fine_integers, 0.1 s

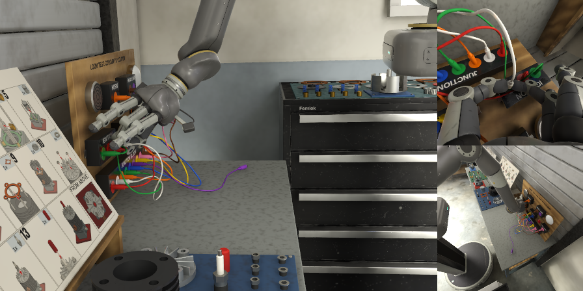R 738 143 146, 56 52 -65, -16 83 53, 3, tips 0 -15 156, 30 97 176, 0 11 159, -30 95 176. Base. Camera 274 1131 411, 22 -94 -24, -97 -22 -3
73766,14320,14603,200,23983,7597,301,0,-1483,15630,3034,9745,17564,0,1149,15931,-3034,9492,17592,0,0,0

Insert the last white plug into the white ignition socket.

73873,14351,14688,187,23980,7593,0,0,631,14283,3034,9771,17554,0,-2149,13267,-3034,9450,17611,-7,0,3
